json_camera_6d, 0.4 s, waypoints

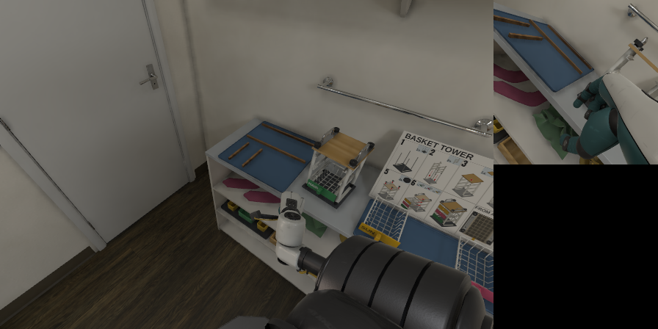R 138 161 828, 6 44 89, 23 -88 42, 28, tips 15 17 124, 15 77 125, 7 43 74, -10 40 66, -22 39 60. Base. Head -43 43. Camera 786, 0 -73 -68
{"arm": {"position": [0.138, 0.161, 0.828], "rotation": [-0.972, -0.175, 0.156, 0.225, -0.879, 0.421], "gripper": 0.028, "thumb": [0.015, 0.017, 0.124], "index": [0.015, 0.077, 0.125], "middle": [0.007, 0.043, 0.074], "ring": [-0.010, 0.040, 0.066], "little": [-0.022, 0.039, 0.060]}, "base": [0.000, 0.000, 0.000], "head": [-0.751, 0.750]}

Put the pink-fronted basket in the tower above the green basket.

{"arm": {"position": [0.137, 0.160, 0.830], "rotation": [-0.972, -0.173, 0.157, 0.225, -0.879, 0.421], "gripper": 0.028, "thumb": [0.015, 0.017, 0.124], "index": [0.015, 0.077, 0.125], "middle": [0.007, 0.043, 0.074], "ring": [-0.010, 0.040, 0.066], "little": [-0.021, 0.039, 0.060]}, "base": [-0.017, -0.016, -0.060], "head": [-0.749, 0.748]}
